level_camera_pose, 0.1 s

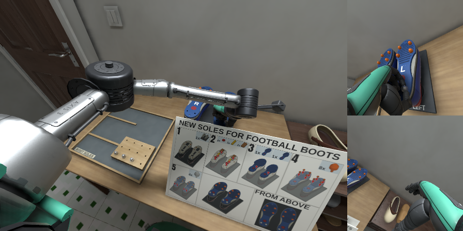R 462 3 208, 0 100 0, 34 0 94, 96, tips 15 -12 123, 21 106 124, 4 106 125, -13 107 122, -28 104 102. L 194 422 366, 0 100 0, -2 0 -100, 4, tips 18 -33 106, 18 -59 108, 6 -43 72, -9 -40 64, -21 -39 57. Base. Head 20 39. Camera 554, -3 71 71, 100 4 0
R616501302500600500534500594096t500500500i500500500m500500500r500500500l500500500 L548605342500600500498500400004t500500500i500500500m500500500r500500500l500500500 B500500500 E500500

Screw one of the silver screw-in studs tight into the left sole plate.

L548606342500600499452499412000t500490495i502512494m500500497r499500497l501500497
